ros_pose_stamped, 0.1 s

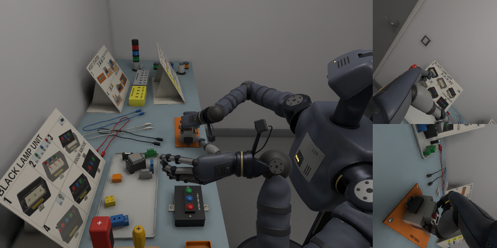R 481 -410 68, 0 -68 -74, 100 0 -1, 25, tips 15 19 124, 15 72 125, 6 45 63, -10 43 56, -22 42 51. L 533 112 348, 63 -76 -17, -76 -64 4, 96, tips 15 12 123, 21 -106 124, 4 -106 125, -13 -107 122, -28 -104 102. Base. Camera 566 624 753, -6 -84 -54, -100 4 5
right_pose: {position: {x: 0.4807, y: -0.4095, z: 0.0678}, orientation: {x: 0.657, y: 0.661, z: -0.259, w: 0.254}}
right_gripper: {position: 0.0246}
right_thumb: {thumb_x: 0.0145, thumb_y: 0.0191, thumb_z: 0.1240}
right_index: {index_x: 0.0146, index_y: 0.0723, index_z: 0.1250}
right_middle: {middle_x: 0.0065, middle_y: 0.0453, middle_z: 0.0628}
right_ring: {ring_x: -0.0101, ring_y: 0.0431, ring_z: 0.0558}
right_little: {little_x: -0.0218, little_y: 0.0417, little_z: 0.0512}
left_pose: {position: {x: 0.5334, y: 0.1120, z: 0.3482}, orientation: {x: 0.699, y: -0.310, z: 0.578, w: 0.286}}
left_gripper: {position: 0.0960}
left_thumb: {thumb_x: 0.0151, thumb_y: 0.0120, thumb_z: 0.1231}
left_index: {index_x: 0.0211, index_y: -0.1057, index_z: 0.1242}
left_middle: {middle_x: 0.0039, middle_y: -0.1062, middle_z: 0.1253}
left_ring: {ring_x: -0.0126, ring_y: -0.1069, ring_z: 0.1215}
left_little: {little_x: -0.0281, little_y: -0.1044, little_z: 0.1022}
base: {forward: 0.0000, left: 0.0000, turn_left: 0.000}

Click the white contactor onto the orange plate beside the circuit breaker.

right_pose: {position: {x: 0.4809, y: -0.4097, z: 0.0692}, orientation: {x: 0.657, y: 0.660, z: -0.260, w: 0.255}}
right_gripper: {position: 0.0123}
right_thumb: {thumb_x: 0.0142, thumb_y: 0.0184, thumb_z: 0.1240}
right_index: {index_x: 0.0143, index_y: 0.0733, index_z: 0.1251}
right_middle: {middle_x: 0.0065, middle_y: 0.0445, middle_z: 0.0625}
right_ring: {ring_x: -0.0102, ring_y: 0.0434, ring_z: 0.0556}
right_little: {little_x: -0.0212, little_y: 0.0408, little_z: 0.0520}
left_pose: {position: {x: 0.5327, y: 0.1120, z: 0.3485}, orientation: {x: 0.699, y: -0.310, z: 0.578, w: 0.286}}
